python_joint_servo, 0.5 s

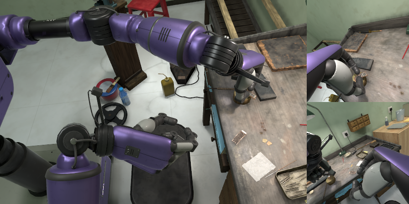R joints 66 24 -52 126 7 -97 123, 839 -66 150, 58 60 -56, 72 -69 0, 14, tips 29 53 196, 30 112 198, 11 76 130, -18 70 115, -37 69 104. L joints 103 -1 -81 40 45 -88 93, 1111 105 61, 11 -9 -99, -64 -77 0, 2, tips 29 -61 196, 31 -99 199, 12 -79 110, -18 -73 99, -38 -73 89. Torso joints 206. Camera 833 -431 808, -10 58 -81, 99 -3 -15
right.servo_j([1.144, 0.425, -0.909, 2.202, 0.124, -1.688, 2.153])
right.gripper.move(0.014)
right.move_thumb(0.029, 0.053, 0.196)
right.move_index(0.030, 0.112, 0.198)
right.move_middle(0.011, 0.076, 0.130)
right.move_ring(-0.018, 0.070, 0.115)
right.move_little(-0.037, 0.069, 0.104)
left.servo_j([1.797, -0.025, -1.414, 0.692, 0.794, -1.536, 1.618])
left.gripper.move(0.002)
left.move_thumb(0.029, -0.061, 0.196)
left.move_index(0.031, -0.099, 0.199)
left.move_middle(0.012, -0.079, 0.110)
left.move_ring(-0.018, -0.073, 0.099)
left.move_little(-0.038, -0.073, 0.089)
torso.move(0.206)

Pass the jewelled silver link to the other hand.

right.servo_j([1.190, 0.398, -0.893, 2.069, 0.193, -1.547, 2.080])
right.move_index(0.030, 0.111, 0.198)
right.move_middle(0.010, 0.076, 0.130)
right.move_ring(-0.017, 0.070, 0.115)
right.move_little(-0.036, 0.069, 0.104)
left.servo_j([1.817, 0.115, -1.403, 0.897, 0.866, -1.434, 1.386])
left.gripper.move(0.000)
left.move_thumb(0.030, -0.066, 0.194)
left.move_index(0.032, -0.093, 0.196)
left.move_middle(0.012, -0.078, 0.110)
left.move_ring(-0.018, -0.076, 0.098)
